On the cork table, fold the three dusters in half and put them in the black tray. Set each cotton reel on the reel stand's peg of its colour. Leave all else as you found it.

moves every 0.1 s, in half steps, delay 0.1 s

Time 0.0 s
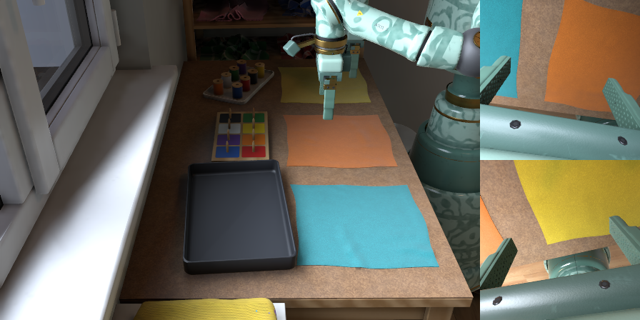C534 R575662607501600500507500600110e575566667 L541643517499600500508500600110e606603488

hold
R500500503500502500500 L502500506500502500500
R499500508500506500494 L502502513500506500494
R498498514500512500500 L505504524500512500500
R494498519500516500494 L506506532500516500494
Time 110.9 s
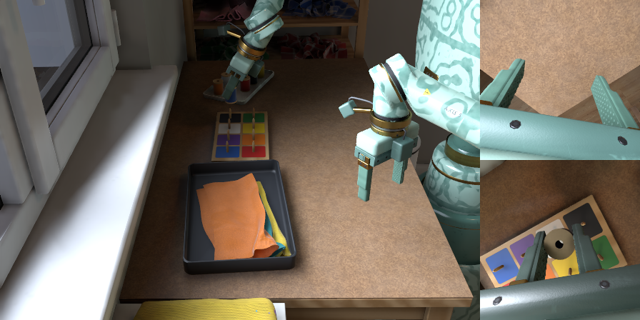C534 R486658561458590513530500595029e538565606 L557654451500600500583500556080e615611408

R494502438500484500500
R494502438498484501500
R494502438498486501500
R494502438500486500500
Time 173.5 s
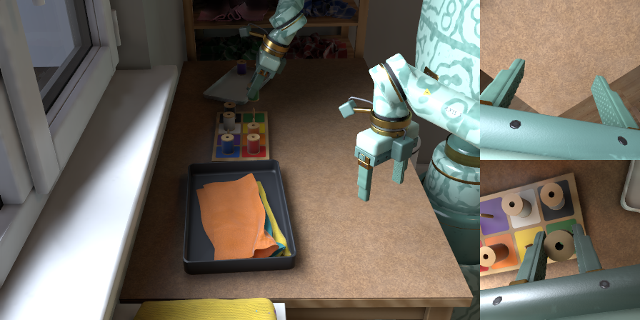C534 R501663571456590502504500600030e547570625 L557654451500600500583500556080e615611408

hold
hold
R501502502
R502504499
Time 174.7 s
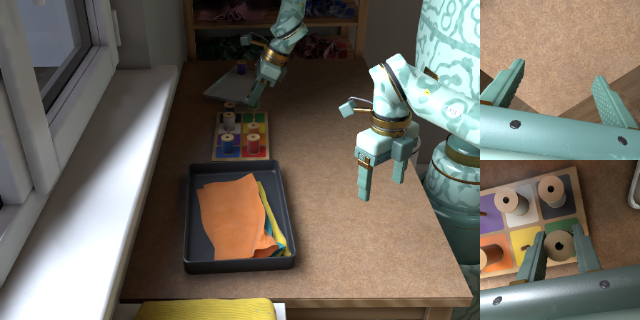C534 R501669571455589501503500600030e546574624 L557654451500600500583500556080e615611408

R501520502
R502518499
R500518500
R500518500
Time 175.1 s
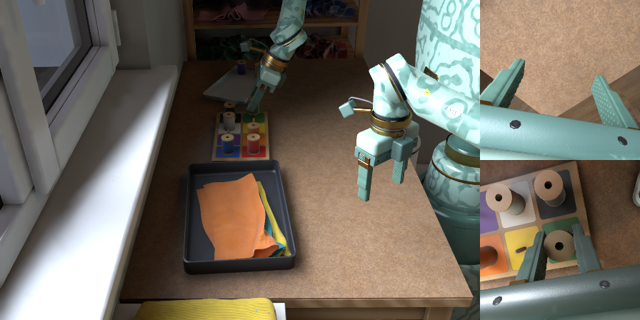C534 R501673571455589501503500600030e546577622 L557654451500600500583500556080e615611408

R501514502
R500510500
R502508499
R502506499
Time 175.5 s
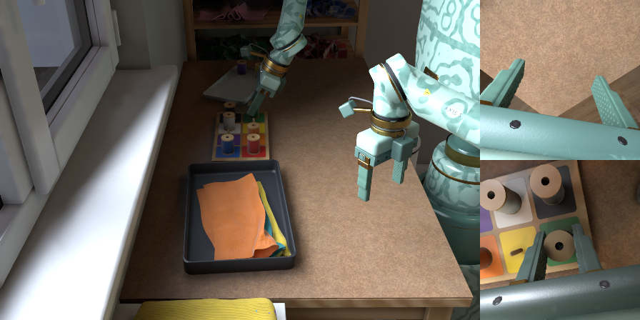C534 R501676571455589501503500600030e546579621 L557654451500600500583500556080e615611408

hold
R501500502
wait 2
R500500500500500500512
hold
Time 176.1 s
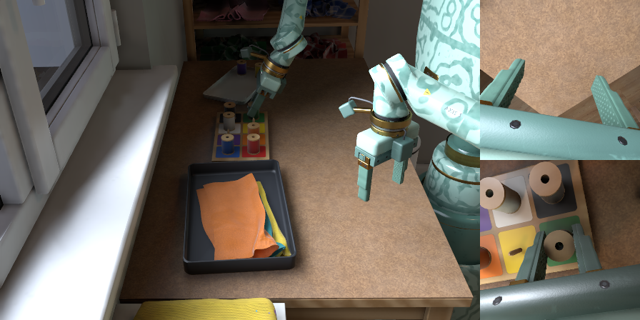C534 R501676571455589501503500600031e546579621 L557654451500600500583500556080e615611408

R500500500
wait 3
R503494500
R506490501
R510484500
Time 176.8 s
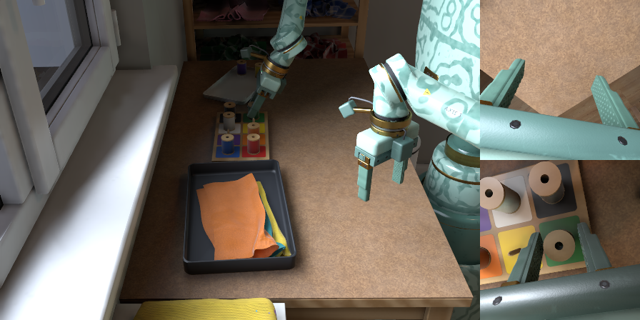C534 R501676571455589501503500600042e546579621 L557654451500600500583500556080e615611408

R512478499
R514472499e500476510
R517466503
R521458505
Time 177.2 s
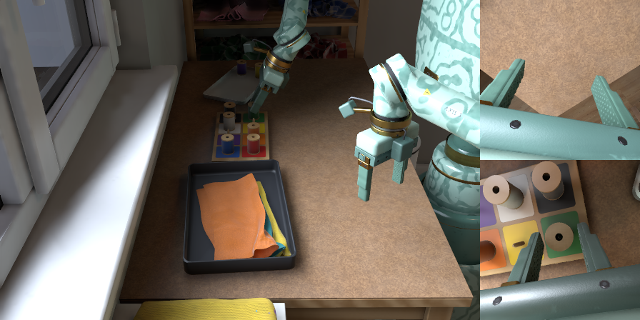C534 R503672571455589501503500600042e547576623 L557654451500600500583500556080e615611408

R523456511500502500500
R515466521500506500500
R505482531500512500503
R499492546500516500500
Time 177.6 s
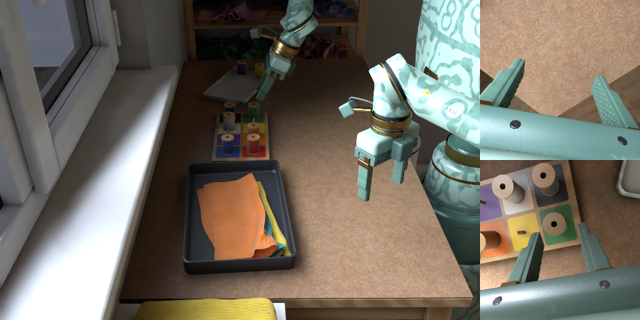C534 R507664573455589502505500600042e549571628 L558654451500600500583500556080e615611408

R495494561500518500500
R493494572500518497500
R492496580500518497500
R491496586500518500500
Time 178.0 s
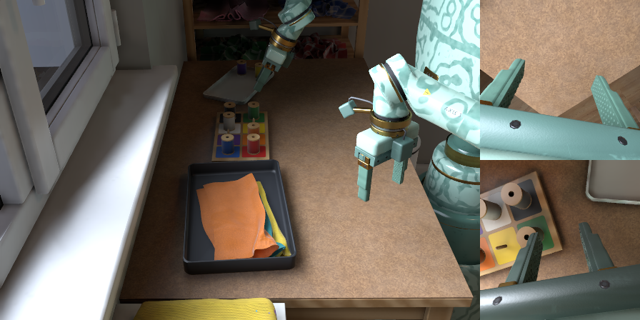C534 R506662585456590507517500599045e553569635 L557654451500600500583500556080e615611408

R492498590500518500500
R492498590500518500500
R492498585500518500500
R493498582500520500500
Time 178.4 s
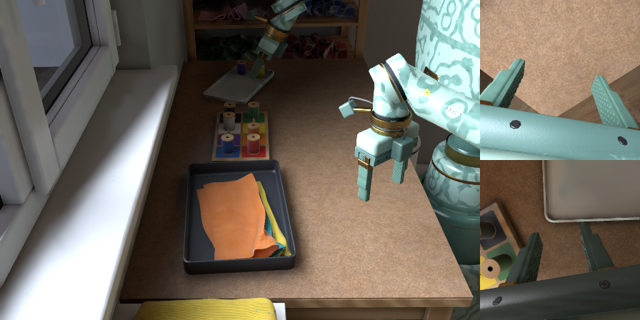C534 R504662604458590513530500595045e561568643 L557654451500600500583500556080e615611408

R493500579500520500500
R494502584502520499500
R494504586502518499500
R494504586500518500500e521492515
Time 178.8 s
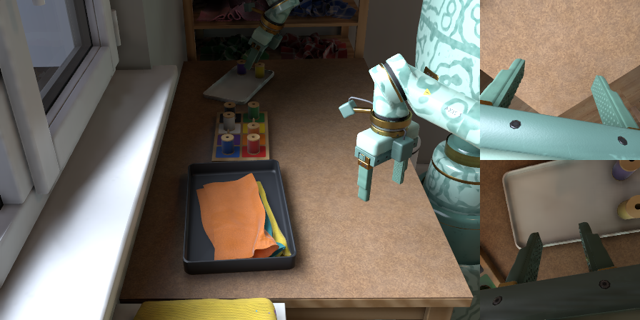C534 R502662621461590519543500590045e568567648 L557654451500600500583500556080e615611408

R494506584500520500500
R495506578501520502500
R495508571501518502500
R492510557500518500500
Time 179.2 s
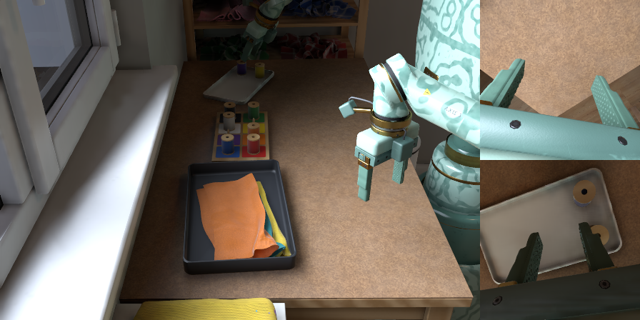C534 R501664639464590524555500583045e571567650 L557654451500600500583500556080e615611408

R491514546500516500500
R489520533500510500500
R488528524
R489534518
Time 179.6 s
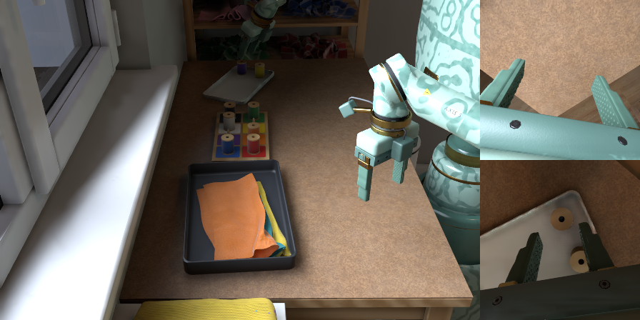C534 R499667649466590528564500577045e570569649 L557654451500600500583500556080e615611408

R489536515
R489534513
R490528510
R492522506
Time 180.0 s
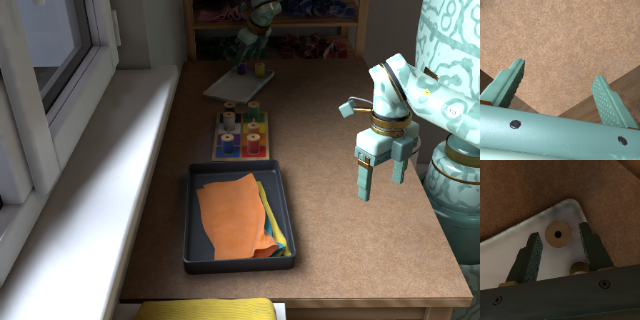C534 R496675652467590528564500577045e566573645 L557654451500600500583500556080e615611408

R494516505501500502500
R495514504
R495508504
R498504501
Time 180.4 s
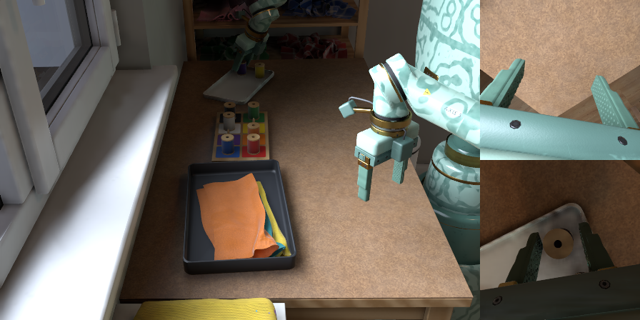C534 R495679654466590528564500577045e563576643 L557654451500600500583500556080e615611408

hold
hold
hold
R500500500500500500495
hold
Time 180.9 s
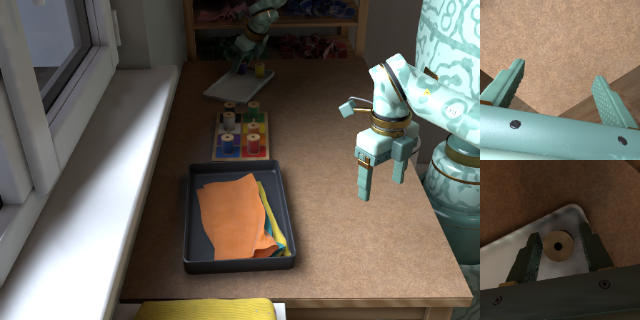C534 R495679654466590528564500577045e563577642 L557654451500600500583500556080e615611408

R500498500500500500495
hold
R501498502500500500495
hold
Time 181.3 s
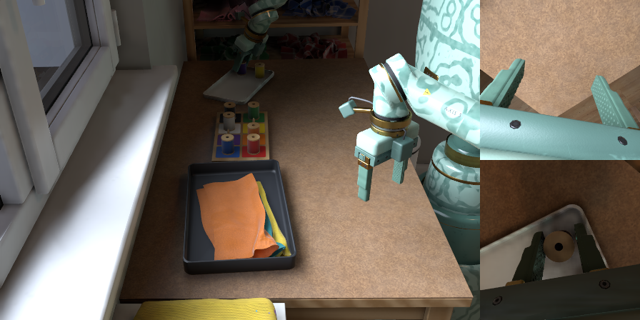C534 R494679654466590528564500577035e563577642 L557654451500600500583500556080e615611408

R500500500500500500495
hold
R502500499
hold
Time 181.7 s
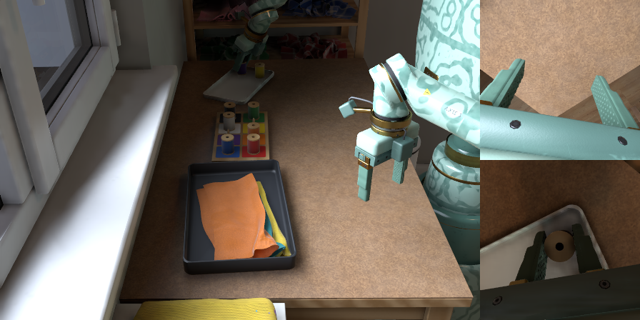C534 R494679654466590528564500577030e563577642 L558654451500600500583500556080e615611408

hold
hold
R500494500
R500486500
R500478500
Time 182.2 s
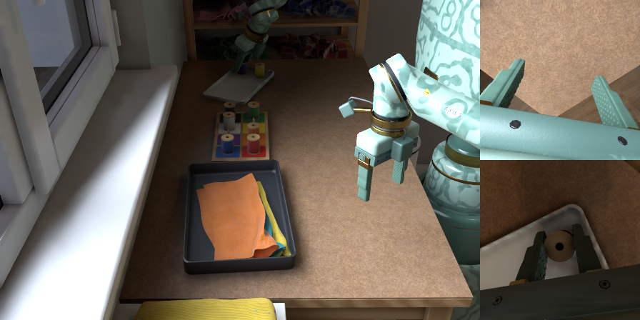C534 R495679654466590528564500577030e563577643 L557654451500600500583500556080e615611408

R502472499
R502466499
R502464499
R499458491
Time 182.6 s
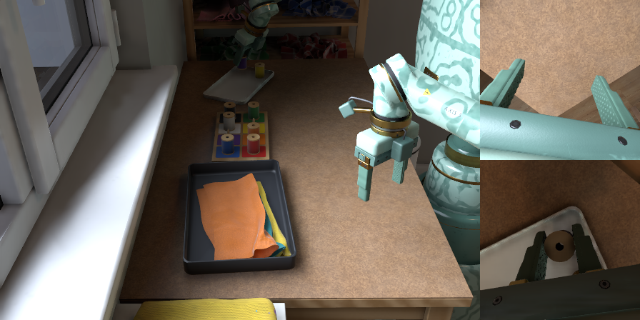C534 R495674654466590528564500577030e565573645 L557654451500600500583500556080e615611408

R499454481
R497462472500496500500
R497476465500492500500
R495484456500490500500
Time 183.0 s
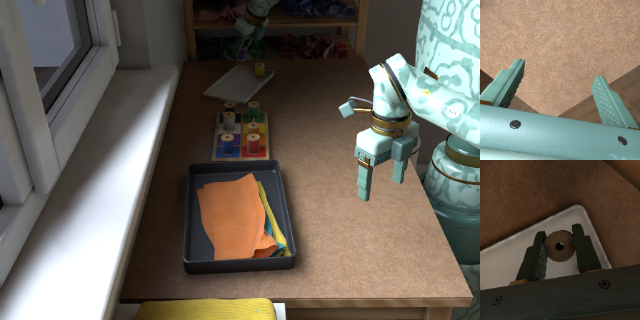C534 R494665650466590528563500577030e568569648 L558654451500600500583500556080e615611408

R494486448500490500500
R494488440500488500500
R493488433500486500500
R493490426500486500500
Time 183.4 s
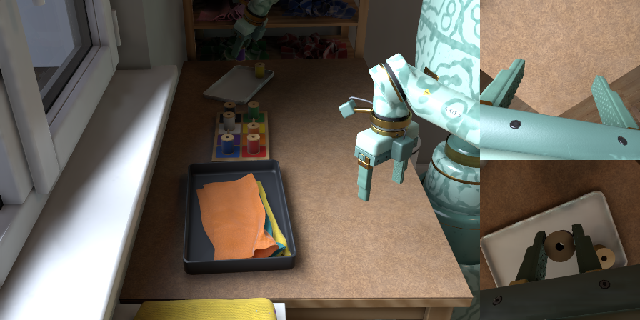C534 R493662640464590525557500582030e566568647 L557654451500600500583500556080e615611408

R492492424500488500500
R492494421499488498500
R493494419499486498500
R493494419500486500500
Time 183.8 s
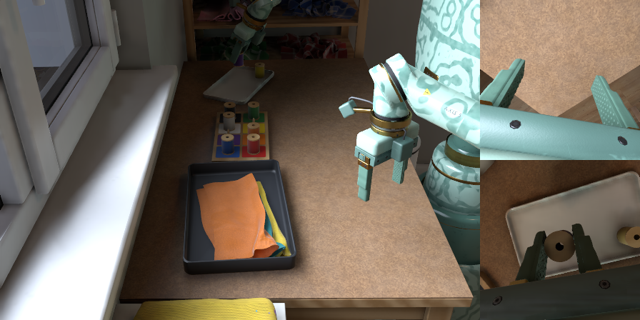C534 R491660624462590522549500587030e562567643 L557654451500600500583500556080e615611408

R493494419500488500500
R492496421500488500500
R492498421498486501500
R493498426498486501500
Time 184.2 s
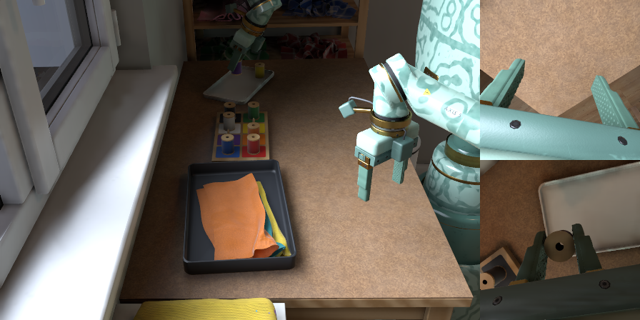C534 R490659607460590518540500591030e555568637 L557654451500600500583500556080e615611408

R493498429500488500500
R493500429500488500500
R493500429500488500500
R494500430500488500500
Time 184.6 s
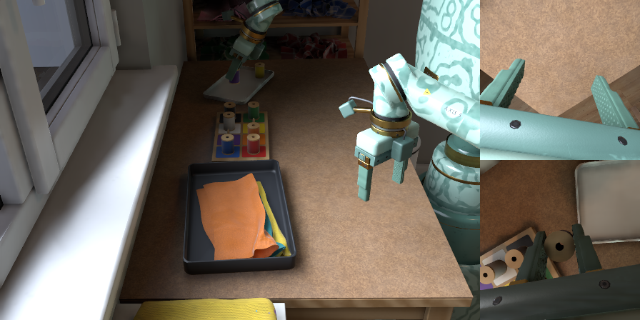C534 R488659591458590514532500595030e550569630 L557654451500600500583500556080e615611408

R494500430500488500500
R495500429500488500500
R493500429500488500500
R493502429500488500500
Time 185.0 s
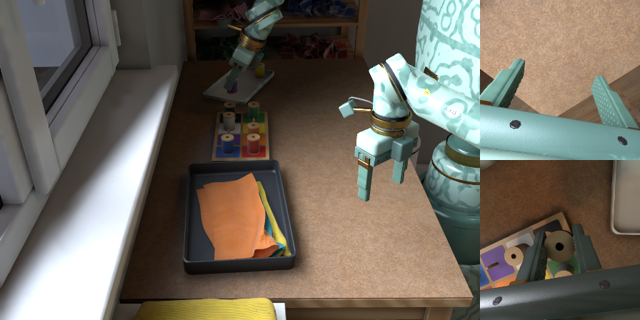C534 R487660576457590510523500597030e544570621 L557654451500600500583500556080e615611408

R494502430500488500500e478498449
R496504434498488501500e481498450
R494502438498488501500e484504455
R496504444500490500500
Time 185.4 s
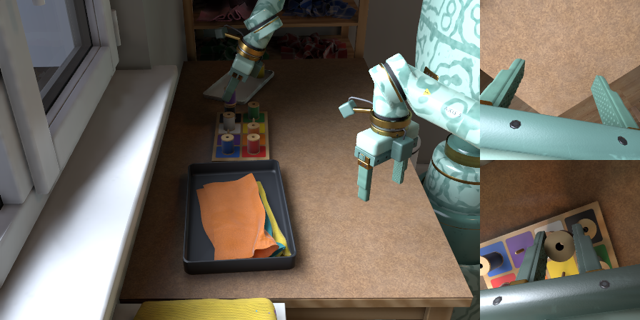C534 R485660561457590506515500599030e540570610 L557654451500600500583500556080e615611408

R496504451500492500500
R497502455500492500500
R498502460500492500500
R497502465500494500500
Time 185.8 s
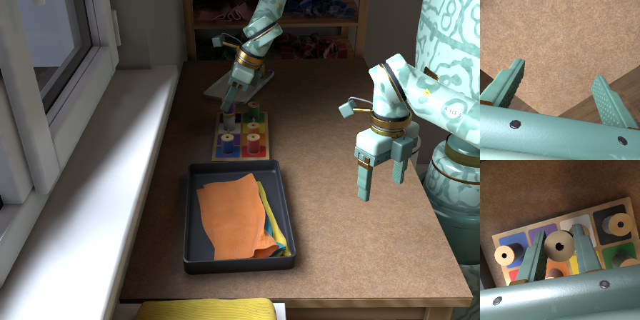C534 R484661550457590503508500600030e537572602 L557654451500600500583500556080e615611408

R497502472500494500500
R498502477
R500502483498496501500
R499500491
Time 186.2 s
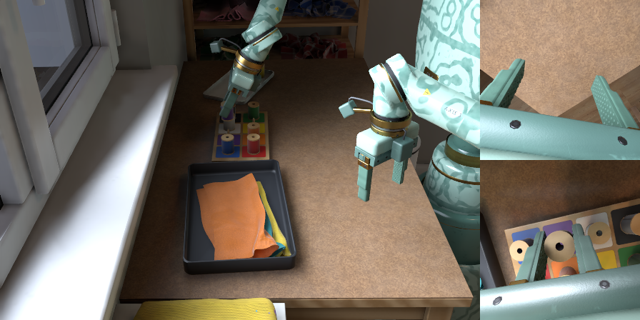C534 R484662544457590502504500600030e537573597 L557654451500600500583500556080e615611408

hold
hold
hold
R503502500
R503504500
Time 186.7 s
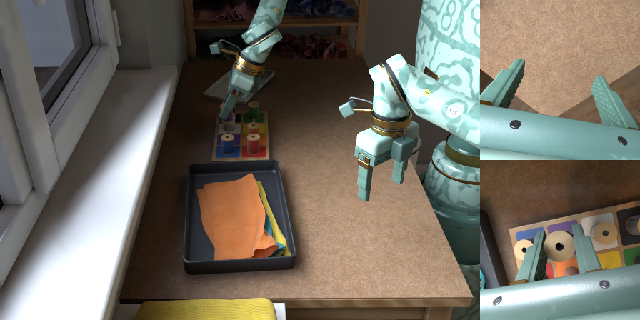C534 R484662543456590501503501600030e536573597 L557654451500600500583500556080e615611408

R502508499501500502500
R502510499
R503514498
R503516498501500502500
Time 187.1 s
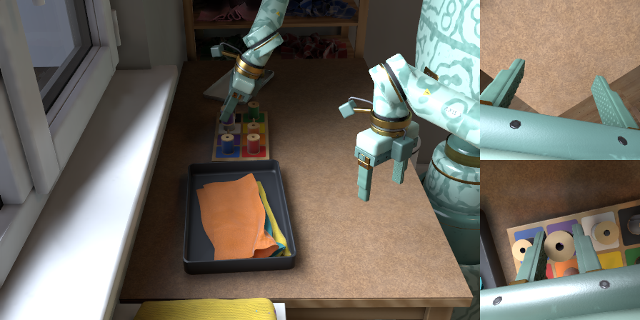C534 R484664542456590501503500600030e537575596 L557654451500600500583500556080e615611408

R502518499
R500518500
R501518502
R501518502
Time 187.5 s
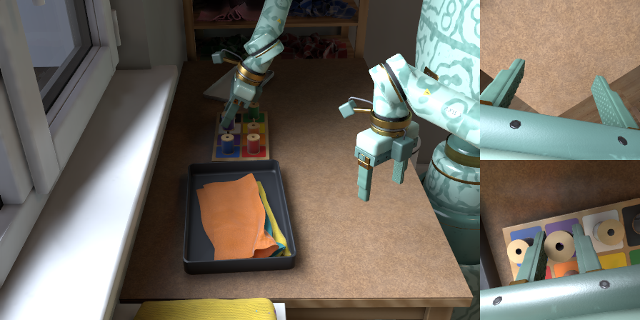C534 R484668542455589502503499600030e537577594 L557654451500600500583500556080e615611408

R500518500
R502520499
R500518500
R500516500
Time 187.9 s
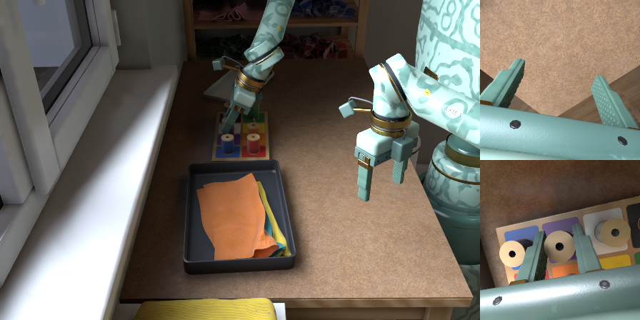C534 R484673542455589502503500600030e537580593 L557654451500600500583500556080e615611408

R500514500
R501512502
R500508500
R500506500
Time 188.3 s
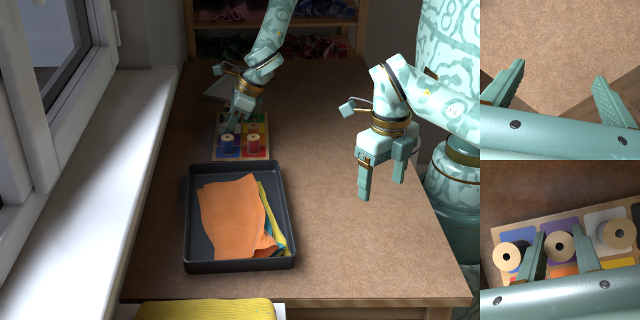C534 R484676542455589502503500600030e538583592 L557654451500600500583500556080e615611408

hold
hold
R503500500500500500512
hold
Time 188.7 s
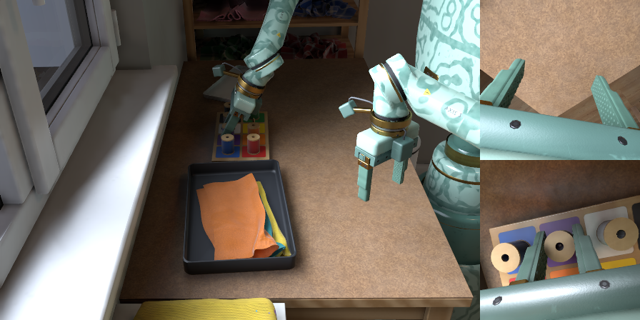C534 R484676542455589502503500600030e538583592 L557654451500600500583500556080e615611408

R500500500
hold
hold
hold
R503494500
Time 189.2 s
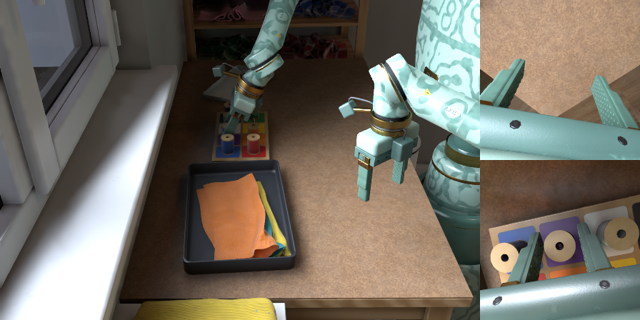C534 R484677542455589502503500600042e538583592 L557654451500600500583500556080e615611408

R506490501
R508484501
R510480500
R513474501
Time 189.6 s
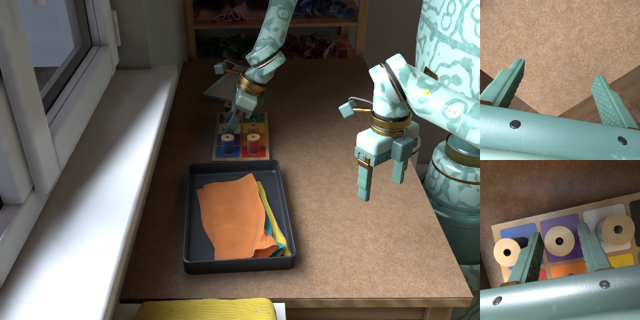C534 R485674542455589502503500600042e538582593 L557654451500600500583500556080e615611408

R517470500
R518458504
R520454510
R522464516500504500500
